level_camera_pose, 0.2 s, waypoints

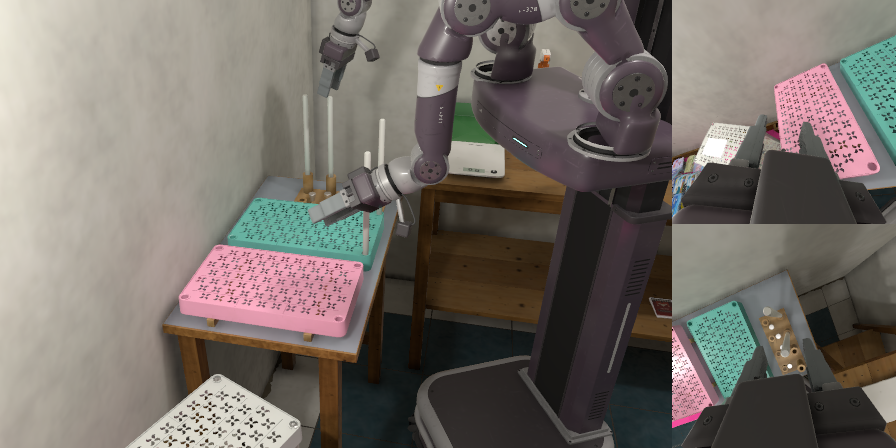R -20 512 1492, -28 95 13, 42 0 91, 50. L -28 588 993, -85 53 8, 41 55 73, 46. Base. Camera 819, 0 52 85, 100 1 0
R495628623472595513542500591050 L493647498415553508541555573046 B500500500

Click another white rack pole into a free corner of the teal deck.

R495633623
